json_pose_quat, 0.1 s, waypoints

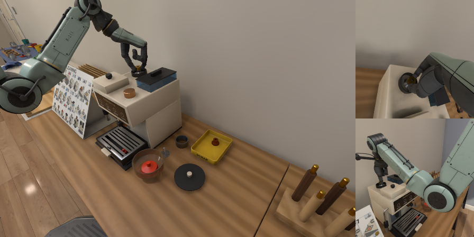R 633 -112 1038, 0 0 -100, 73 -68 0, 7, tips 20 37 148, 21 72 149, 8 54 76, -14 52 67. Camera 82 -630 1309, 68 42 -60, 49 -87 -6
{"arm": {"position": [0.633, -0.112, 1.038], "rotation": [0.001, 0.917, 0.399, 0.000], "gripper": 0.007, "thumb": [0.020, 0.037, 0.148], "index": [0.021, 0.072, 0.149], "middle": [0.008, 0.054, 0.076], "ring": [-0.014, 0.052, 0.067]}}

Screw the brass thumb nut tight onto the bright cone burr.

{"arm": {"position": [0.634, -0.111, 1.038], "rotation": [0.001, 0.919, 0.395, 0.002], "gripper": 0.000, "thumb": [0.031, 0.058, 0.141], "index": [0.024, 0.055, 0.143]}}
